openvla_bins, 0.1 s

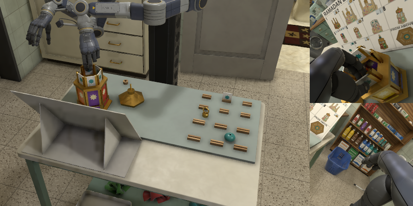R -536 -287 1642, -11 96 24, -23 21 -95, 96, tips 15 -12 123, 21 106 124, 4 106 125, -13 107 122, -28 104 102. L -280 -153 1449, 4 83 55, -23 -53 82, 9, tips 15 -34 123, 24 -59 125, 6 -58 125, -10 -42 57, -22 -41 51. Base. Camera 1813, 1 -78 -63

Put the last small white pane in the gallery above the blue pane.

128 128 128 128 128 128 255 128 128 128 128 128 128 128 128 128 128 128 128 128 128 128 128 128 128 128 128 128 54 128 128 128 128 128 128 128 128 128 128 128 130 129 129 130 128 128 128
